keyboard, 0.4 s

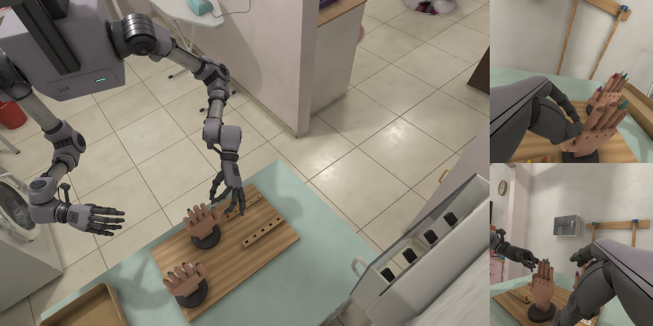R -512 855 458, 76 61 22, 62 -58 -53, 96, tips 15 -12 123, 26 105 124, 5 106 125, -16 106 122, -40 102 103. L -200 900 518, -63 61 -48, -61 -1 79, 24, tips 20 -38 123, 21 -51 124, 5 -104 125, -20 -144 97, -44 -122 85. Base. Camera 1082, -9 80 59, 99 11 0

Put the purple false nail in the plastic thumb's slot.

L> a5 f2 s4 x15
